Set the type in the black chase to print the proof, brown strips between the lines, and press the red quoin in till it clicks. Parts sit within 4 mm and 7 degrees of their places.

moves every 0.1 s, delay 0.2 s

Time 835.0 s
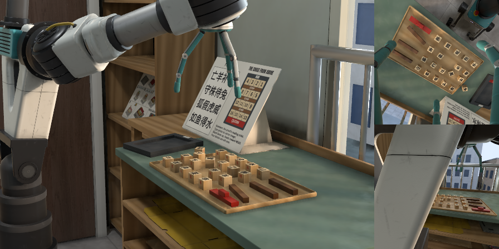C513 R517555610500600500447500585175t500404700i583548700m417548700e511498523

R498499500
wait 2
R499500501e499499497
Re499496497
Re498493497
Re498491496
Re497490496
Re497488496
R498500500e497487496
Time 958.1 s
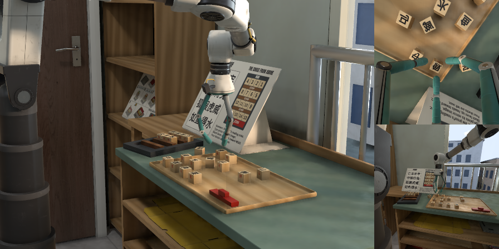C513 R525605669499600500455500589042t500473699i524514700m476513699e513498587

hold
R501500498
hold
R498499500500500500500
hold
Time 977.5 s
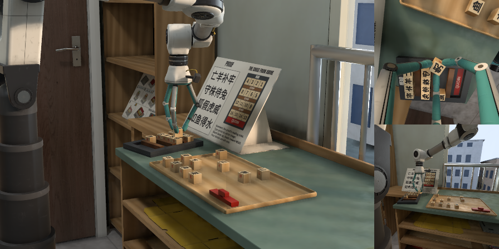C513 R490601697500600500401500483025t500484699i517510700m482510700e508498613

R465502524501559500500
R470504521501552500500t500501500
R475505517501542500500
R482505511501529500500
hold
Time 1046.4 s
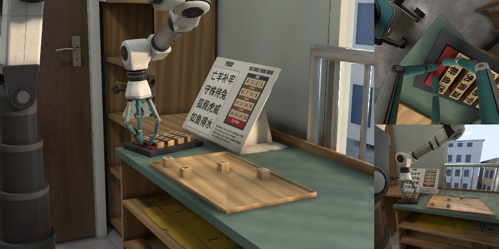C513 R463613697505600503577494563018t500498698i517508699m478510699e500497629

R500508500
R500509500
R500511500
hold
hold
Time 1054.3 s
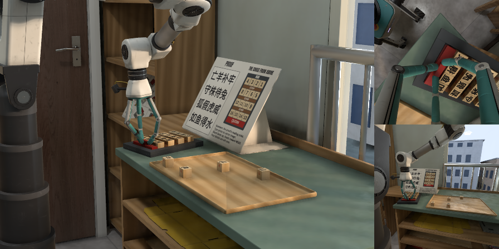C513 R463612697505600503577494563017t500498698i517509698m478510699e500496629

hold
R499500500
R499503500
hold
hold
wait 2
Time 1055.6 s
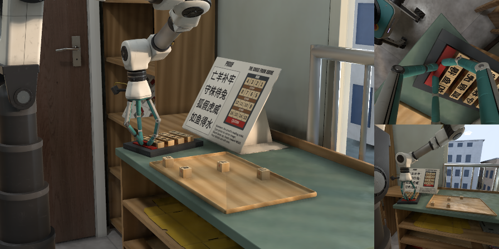C513 R463613697505600503577494563017t500498698i517508698m478510699e500497629

R500509500
R500510500
hold
hold
hold
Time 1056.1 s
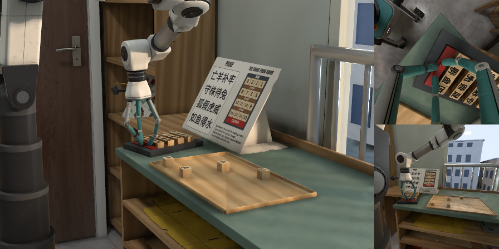C513 R463613697506600504577493563017t500498698i517508698m478509699e500497629

R500505500
R500501500
R500498500
R500496500
R500495500
R499494500
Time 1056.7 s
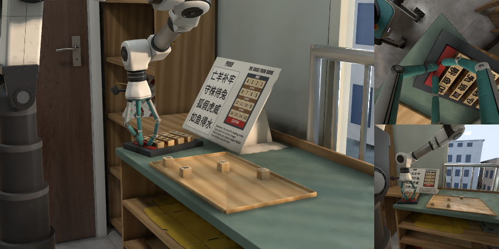C513 R463613697506600503577494563017t500498698i517508698m478509699e500497629

hold
hold
hold
hold
R499498500
hold
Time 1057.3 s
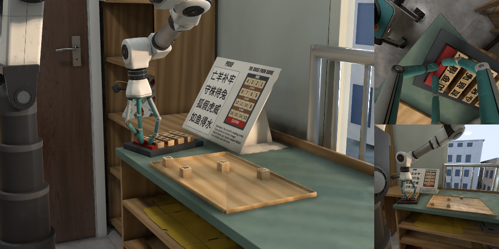C513 R463612697505600503577494563017t500498698i517508698m478510699e500496629

R499500500
R498503500
hold
R499502500
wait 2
R500501500
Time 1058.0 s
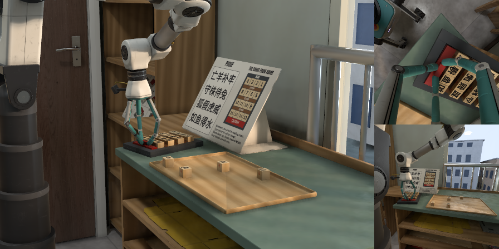C513 R463612697505600503577494563017t500498698i517508699m478510699e500497629

R500503500
R500504500
R500504501
R500506501
R500507501
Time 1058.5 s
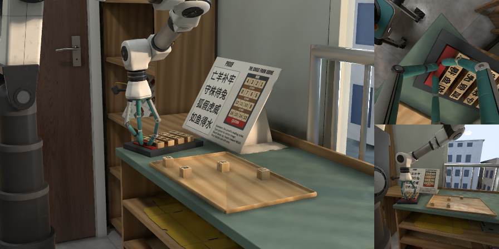C513 R463613697505600503577494563017t500498698i517508698m478509699e500497629

R500509500
R500510500
hold
hold
hold
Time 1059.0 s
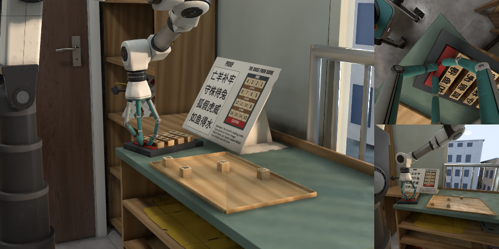C513 R463613697506600504577493563017t500498698i517508698m478509699e500497629

R500505500
R500501500
R500498500
R500496500
R500494500
R499494500
hold
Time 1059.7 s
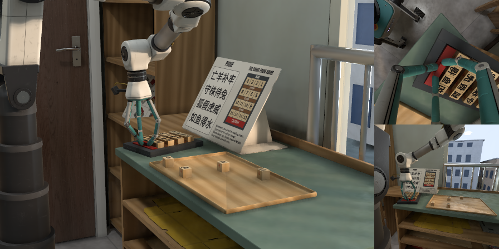C513 R463613697506600503577494563017t500498698i518508699m478509699e500497629

R499497500
hold
hold
hold
hold
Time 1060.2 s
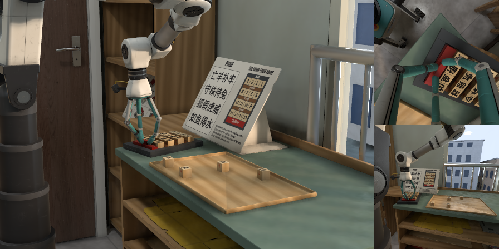C513 R463611697505600503577494563017t500498698i517508698m478510699e500496629

hold
R499500500
R499502500
R499503500
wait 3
R499501501
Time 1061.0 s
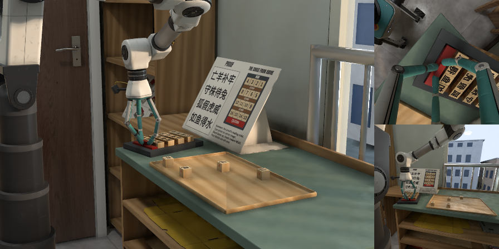C513 R463612697505600503577494563017t500498698i518508699m478510699e500497629

R499502501
R500504500
R500504500
R500505500
R500507500
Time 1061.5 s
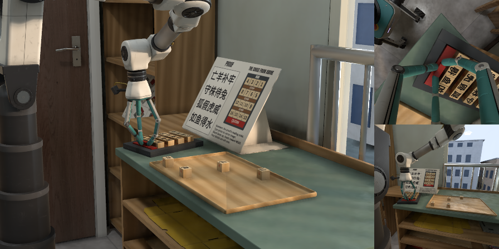C513 R463613697505600503577494563017t500498698i517508698m478509699e500497629

R500508500
R500510500
hold
hold
hold
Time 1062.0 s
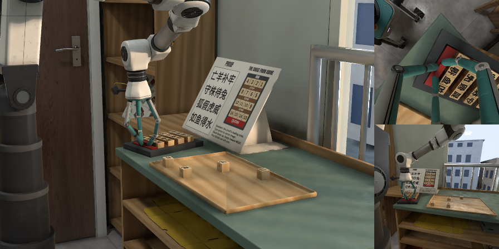C513 R463613697506600504577493563017t500498698i517508698m478509699e500498629

R500505500
R500501500
R500498500
R500496500
R500494500
R499494500
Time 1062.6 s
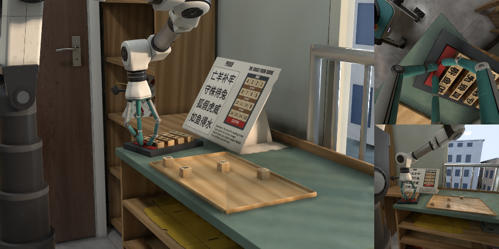C513 R463613697506600503577494563017t500498698i518508698m478510699e500498629

R499495500
R499497500
hold
hold
R499498500
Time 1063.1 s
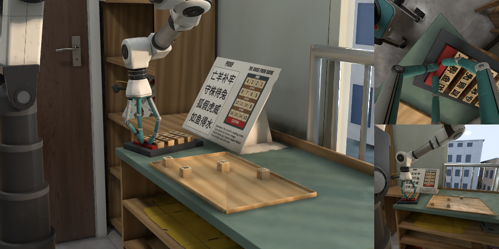C513 R463611697505600503577494563017t500498698i518508698m478510699e501496629

hold
R499500500
R499503500
hold
R499502500
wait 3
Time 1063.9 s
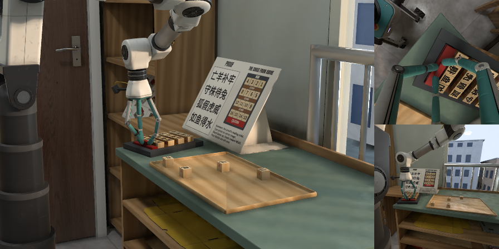C513 R463612697505600503577494563017t500498698i518508698m478510699e500497629

R499496500501500499500
R499493500501499498500
R499489499502499497500
R498488499
R498488499502500497500
R497490499
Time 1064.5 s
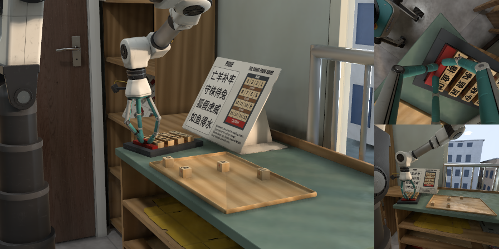C513 R463611697507600504577492564017t500498698i518508699m478510699e501495629

hold
hold
R499501500
R499505501
R499509501
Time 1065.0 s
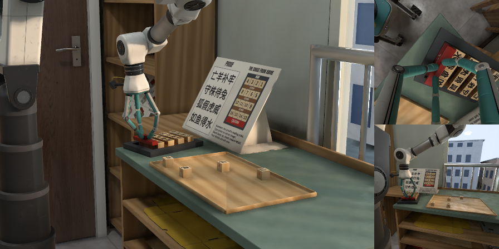C513 R463607697509599506576489564017t500498698i517509699m478510699e501493628

R498510500
R499510500
R499508500
hold
hold
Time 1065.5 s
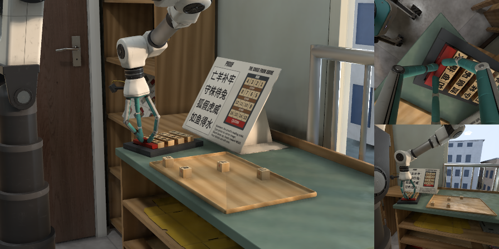C513 R463611697509599506576489564017t500498698i517509699m478510699e500495629

hold
R499501499
hold
hold
R499502500
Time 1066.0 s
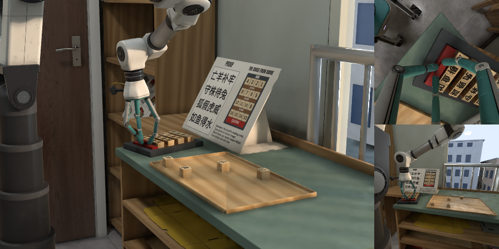C513 R463612697509599506576489564017t500498698i518509699m479510699e500496629

R499503500
R499505500
R500505500
R500507500
R500508500
R500510500500500499500t500511495
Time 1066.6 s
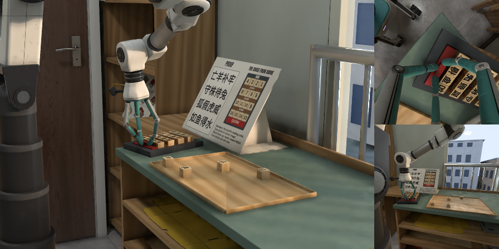C513 R463613697509599506576489564017t500498698i518509698m478510699e500496629

R500511500t500512495i479489493
R500512500
R501513500
R501514500
hold
